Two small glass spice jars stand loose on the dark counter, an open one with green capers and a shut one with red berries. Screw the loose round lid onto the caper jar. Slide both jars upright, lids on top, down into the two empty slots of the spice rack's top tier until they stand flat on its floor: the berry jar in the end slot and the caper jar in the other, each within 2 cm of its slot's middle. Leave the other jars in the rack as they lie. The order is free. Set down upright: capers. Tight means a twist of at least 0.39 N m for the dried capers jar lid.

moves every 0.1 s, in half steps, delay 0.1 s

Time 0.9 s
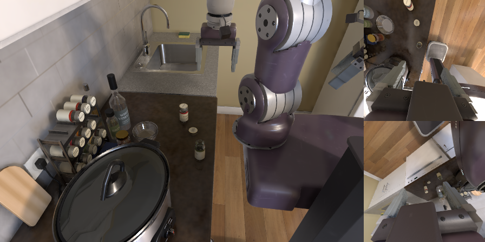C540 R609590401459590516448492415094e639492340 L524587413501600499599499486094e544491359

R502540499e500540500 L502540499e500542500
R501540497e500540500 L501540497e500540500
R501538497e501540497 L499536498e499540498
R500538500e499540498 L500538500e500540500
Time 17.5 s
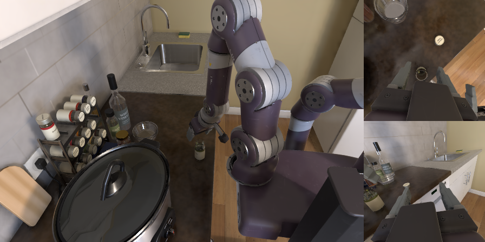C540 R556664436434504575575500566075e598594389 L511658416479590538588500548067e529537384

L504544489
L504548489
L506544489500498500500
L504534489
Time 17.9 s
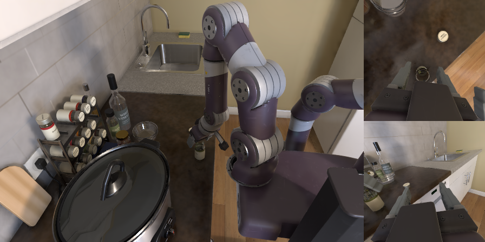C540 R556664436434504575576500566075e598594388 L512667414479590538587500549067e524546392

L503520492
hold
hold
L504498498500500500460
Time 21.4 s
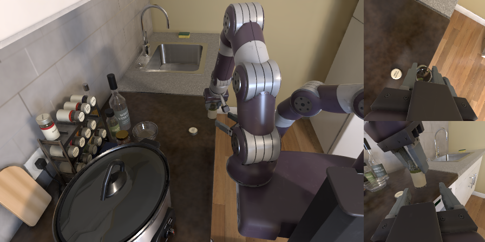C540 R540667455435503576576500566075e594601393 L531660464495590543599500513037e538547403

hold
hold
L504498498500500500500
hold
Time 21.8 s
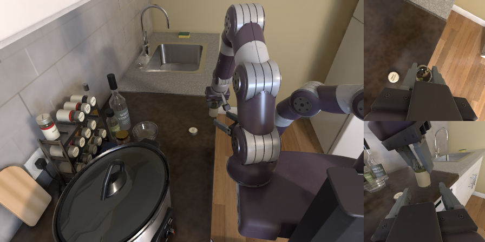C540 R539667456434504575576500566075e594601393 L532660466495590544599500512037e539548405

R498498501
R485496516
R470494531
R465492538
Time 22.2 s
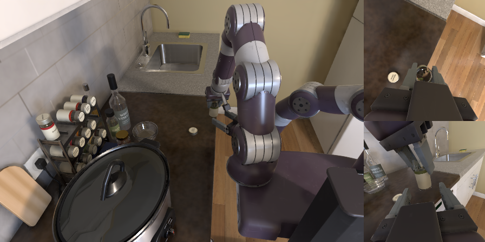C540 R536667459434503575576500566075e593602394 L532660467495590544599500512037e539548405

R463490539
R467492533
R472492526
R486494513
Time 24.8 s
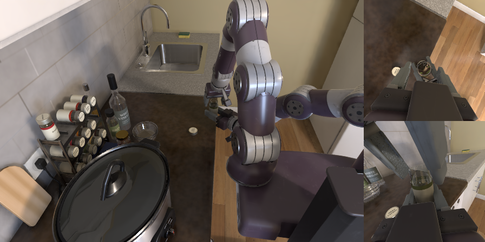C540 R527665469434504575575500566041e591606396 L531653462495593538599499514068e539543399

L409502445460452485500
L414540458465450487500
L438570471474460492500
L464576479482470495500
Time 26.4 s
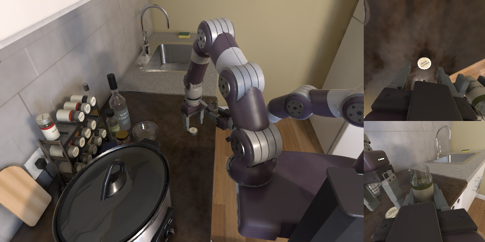C540 R527665469434504575575500566041e591606396 L508677448500600500580500560068e523559412

L501538497
L501522497
hold
hold
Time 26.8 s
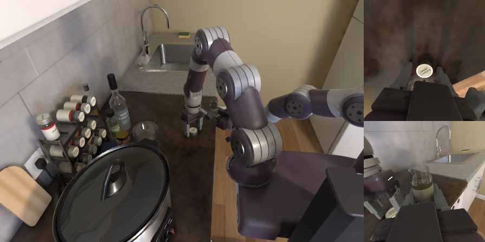C540 R527665469434504575575500566041e591606396 L508685448500600500580500560062e521565416

hold
L504498498500500500460
L504498498500500500460
L501496497500500500460
L501496497500500500490
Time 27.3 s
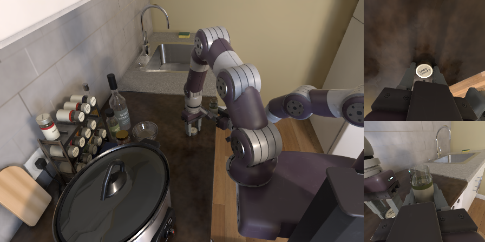C540 R527665469434504575575500566041e591606396 L508685448500600500580500560040e521565416

L501498497501500502490
L502498499501500502490
hold
hold
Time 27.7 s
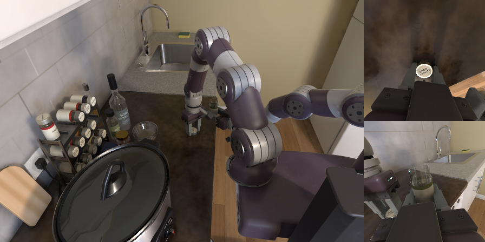C540 R527665469434504575575500566041e591606396 L508685448500600500580500560040e521565416

hold
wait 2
L501468497500486500500
L503436497500468500500
L505412496499448498500
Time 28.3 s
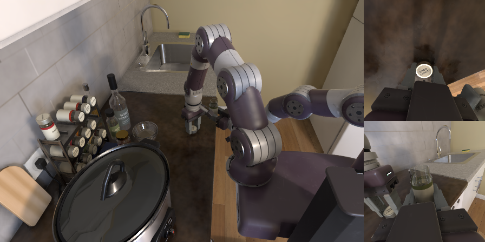C540 R527666469434504575575500566041e591606396 L508680448500600500575500566040e521563415

L506398499499432498500
L510400502499420498500
L514406507500412500500
L519414507500408500500
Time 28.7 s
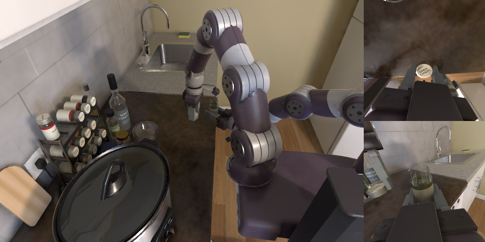C540 R527665469434504575575500566041e591606396 L510659449500600500531500595040e526551406

L522424510499408498500
L532444516501408497500
L544466524502408499500
L554486530500410500500
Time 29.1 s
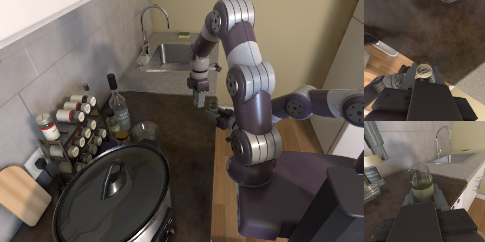C540 R527665469434504575575500566041e591606396 L515645452500600500461500592040e531544400

L560496534499410498500
L557500533501414497500
L553500528504422498500
L541498521502440499500
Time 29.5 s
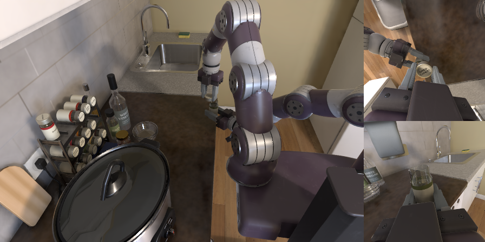C540 R527665469434504575575500566041e591606396 L527645460500600499412500548040e536546404

L528500513502458499500
L516500506502478499500
L506498499
hold
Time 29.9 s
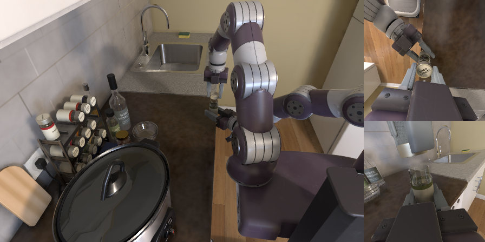C540 R527665469434504575575500566041e591606396 L532645463500600500403500523040e539547406

hold
hold
L501510497507500490500
L498520496515500480500
L497518497520500476500
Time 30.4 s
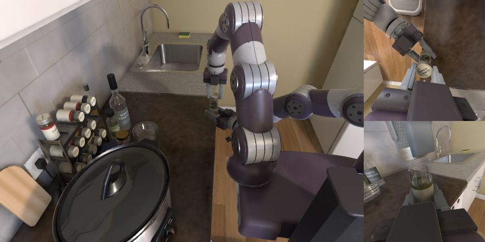C540 R527665469434504575575500566041e591606396 L533647463506600503403505523040e538547406

L498514496520500477500
L500510496514500487500
L501508497
L505504502
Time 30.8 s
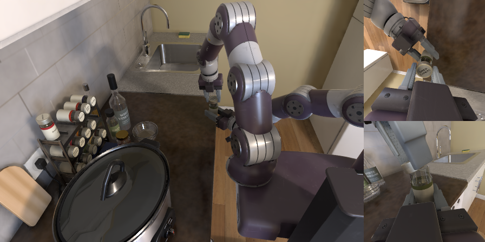C540 R527665469434504575575500566041e591606396 L532650463518597515404514524040e533547404

L510502507498500501500
L508500503491500509500
L506500499484500518500
L504500498480500524500
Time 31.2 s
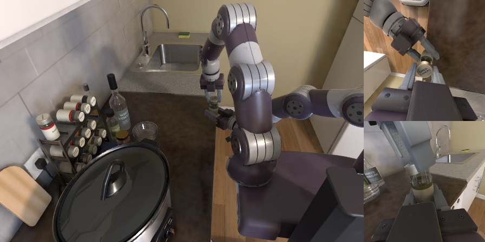C540 R527665469434504575575501566041e591606396 L533651464514599510404511524040e534548406

L504502498482500524500
L501504497489500514500
L500504496
L500502496
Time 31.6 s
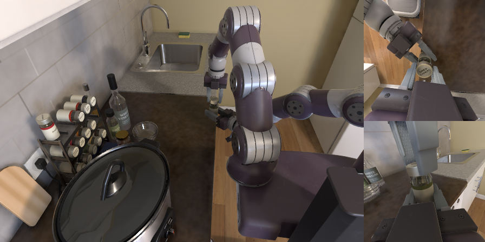C540 R527665469434504575575500566041e591606396 L533653464500600498403501523040e539551410

hold
hold
hold
L501500497500516500500
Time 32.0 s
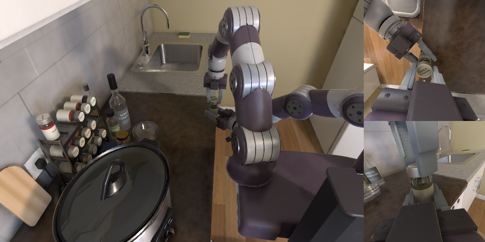C540 R527665469434504575575500566041e591606396 L533653463500600499403501523040e539551410

L501500497500538500500
L501500497500566500500
L501500497502592499500
L501500497502604499500
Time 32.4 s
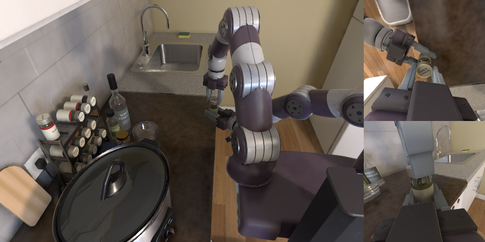C540 R527666469434504575575500566041e591606396 L532653463501600498419501558040e539551410

L501500497501606502500
L502500499501606502500
L502500499503606501500
L501500497502606499500
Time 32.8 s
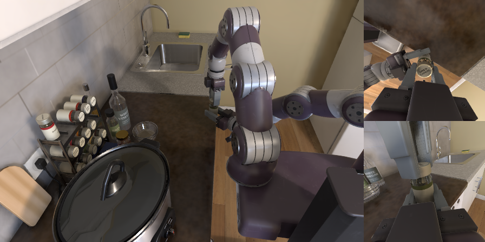C540 R527666469434503575575500566041e591607396 L533653463501600498487502599040e539551410

L501500497502606499500
L502500499503606501500
L502500499503608501500
L502500499502606499500
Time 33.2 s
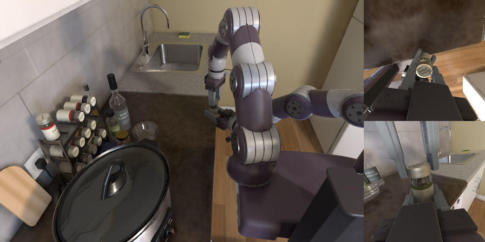C540 R527666469434503575575500566041e591606396 L533653463500600498564501577040e539551410

L502502499502606499500
L502502499502606499500
L502500499502606499500
L502500499502606499500
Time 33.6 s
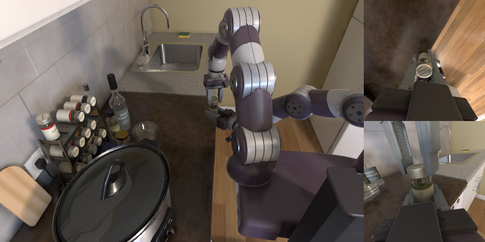C540 R527666469434504575575500566041e591606396 L532653463500600498600500506040e539551410

L502500499502606499500
L502500499502606499500
L502500499502606499500
L502500499502608499500
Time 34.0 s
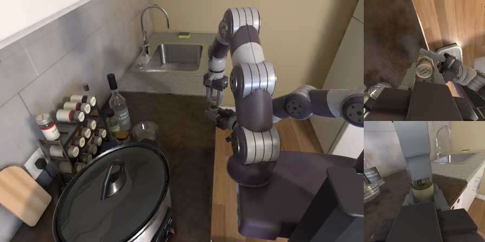C540 R527666469434504575575500566041e591606396 L532653463500600498573498431040e539552410

L502500499502604499500
L502500499502586499500
L504500498503566501500
L504500498503546501500
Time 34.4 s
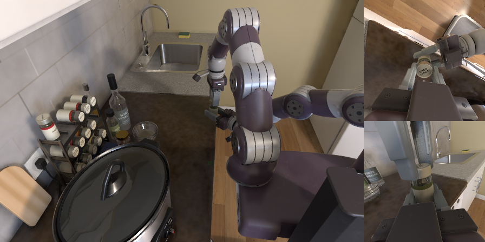C540 R527666469435504576576500566041e591606396 L532654463501600498510498401040e538552410

L501500497502534499500
L501500497502524499500
L502500499503516501500
R501498497500500500500 L501498497500498500500
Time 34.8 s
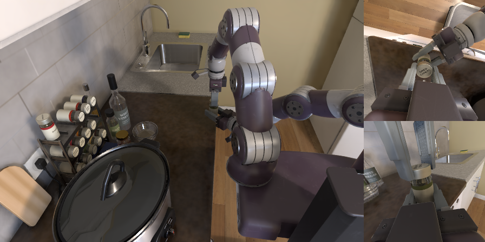C540 R527666469436504576576500564041e590606396 L532654463501600498489498401040e538552410

hold
hold
hold
hold
L504498498500496500520
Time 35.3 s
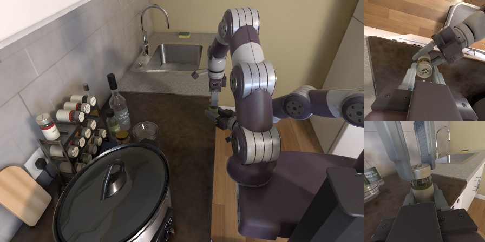C540 R527666469435504576576500565041e591606396 L532654463501600498490498401040e538552410

hold
hold
hold
L501496497500496500500
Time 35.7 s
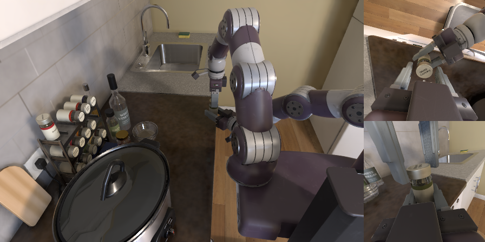C540 R527666469435504576576500565041e590606396 L533654463501600498491498400060e539552410

L501496497503478501500
L501498497503456501500
L501498497503438501500
L502498499504426500500
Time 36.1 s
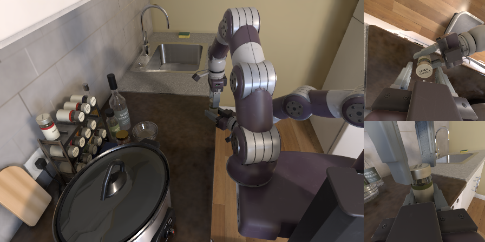C540 R527666469435504576576500565041e590606396 L532654463501600499515499401060e538552410

L502498499504420500500
L502498499504416500500
L504498498505416497500
L502498499509418496500
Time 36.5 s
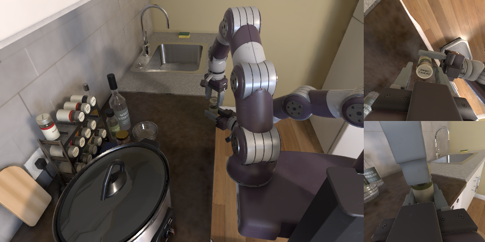C540 R527666469435504576576500565041e590606396 L532654464500600503570502429060e539551409

L500500500520420495500
L501504502533428496500
L503508503550442494500
L502510504563456493500
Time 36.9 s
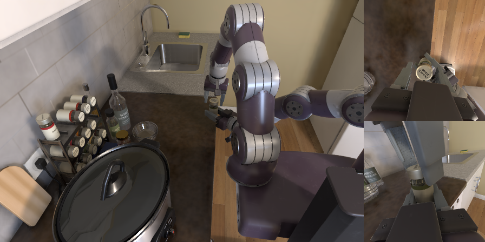C540 R527666469435504576576500565041e590606396 L532655465497598522598507480060e539548405

L502508504566466491500
L503506503564472490500
L505504502551480492500
L503502501537488494460
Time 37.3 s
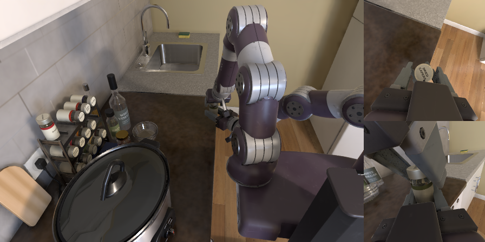C540 R527666469435504576576500565041e590606396 L532657466492578562600502509060e540548400

L503500497519494498460
L503498497506500499460
L503498497502502499490
R501496497 L501498497500500500490
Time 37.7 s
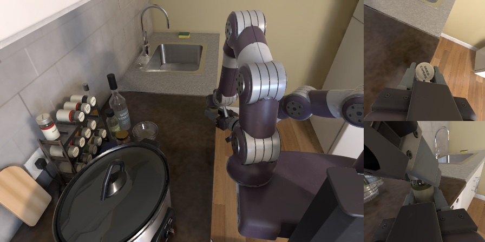C540 R527666469436504576576500564041e590607396 L532658466492569571599499513044e540551402

L502498499500500500490
L504498498
hold
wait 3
R501496497500500500529
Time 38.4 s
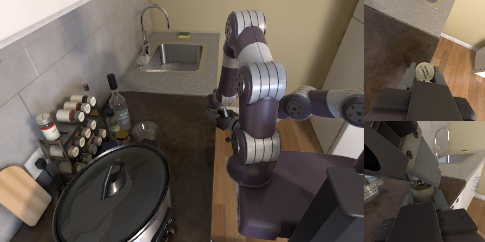C540 R527666469436504576576500564041e590606396 L532658466491570571599499513044e540551402

hold
hold
hold
R512498488 L501480497
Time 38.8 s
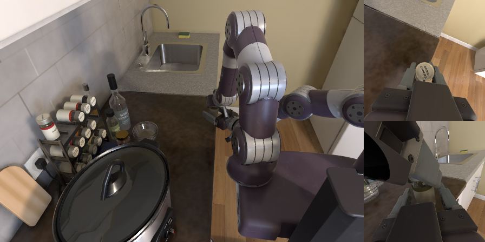C540 R527665469436504576576500564070e590606396 L532658466492570571599499513044e540551402

R530496469 L501452497
R546496448 L486430489500494500500
R557494432 L461418478500482500500
R561494428 L434424467498470501500
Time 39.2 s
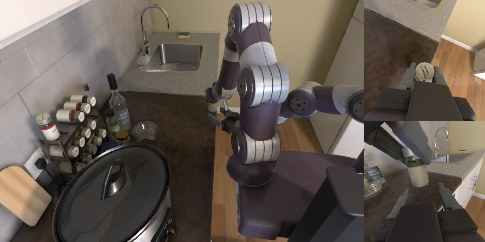C540 R534665461436504576576500565070e592602394 L530647465489570571599499516044e540545395

R562494429 L412442457498462501500
R554496440 L398454452500456500500
R539498456 L396456451498452501500
R525498473 L395456449498452501500
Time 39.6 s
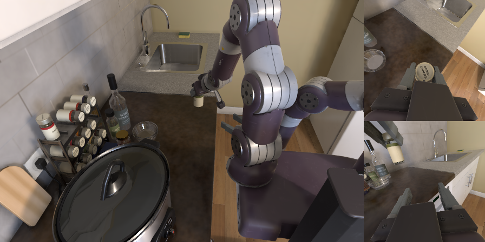C540 R546664447436504576576500565070e595596390 L510634456470570565590498544044e538537381

R512498488 L396456447500452500500
L396456447501452502500
L398456446499452503500
L398456446499452503500
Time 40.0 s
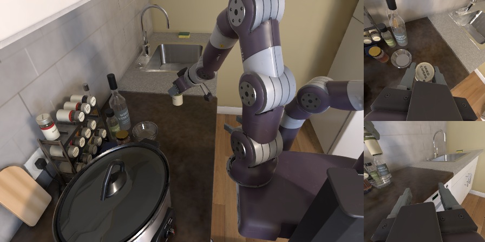C540 R548664445436504576576500565070e596595390 L487625445450570550569498572044e536532375

L400456445499452503500
L399458443499452503500
L400460441500452500500
L402464440499450498500
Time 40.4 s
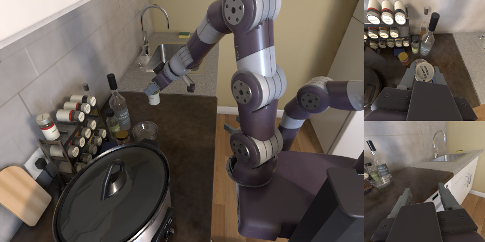C540 R548664445436504576576500565070e596595390 L465616434436571529540499591044e534530373

L404468436499446498500
L406472435500446500500
L411478436500446500500
L415482436500446500500
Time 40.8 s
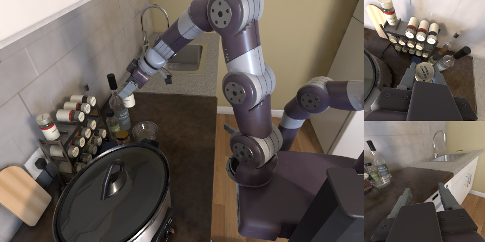C540 R548664445436504576576500565070e596595390 L443610421431572503502498600044e527532375

L418486437500446500500
L421490435498446501500
L421492435498446501500
L423492434497448503500
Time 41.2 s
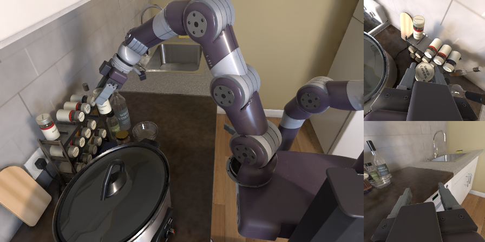C540 R548664445436504576576500565070e596595390 L425608407436573475462499593044e514538381

L426492435496450506500
L437492445496458506500
L452494458496468506500
L471496471497480503500
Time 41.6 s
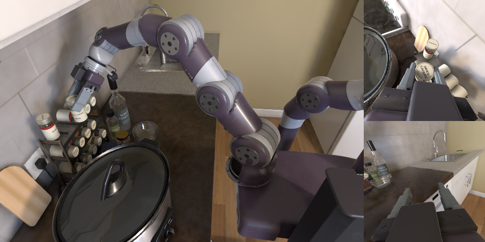C540 R548664445436504576576500565070e596595390 L410607395447571453433500574044e499549386

hold
hold
L503496497
hold
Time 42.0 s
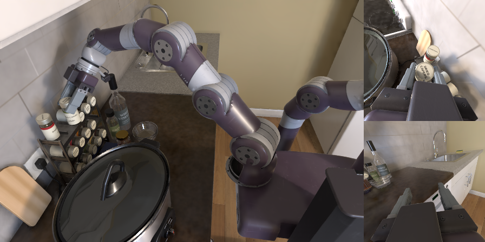C540 R548664445436504576576500564070e596595390 L407607393449570449429499570044e495553387

R501498497
hold
R502498495
hold
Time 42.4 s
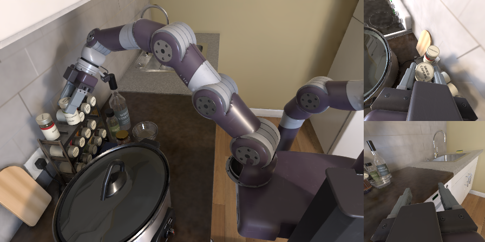C540 R548664444436504576576500564070e596595390 L407607393449570449429500570044e495554387

hold
hold
L493514499501500502500
L485530500
L480532500501500502500
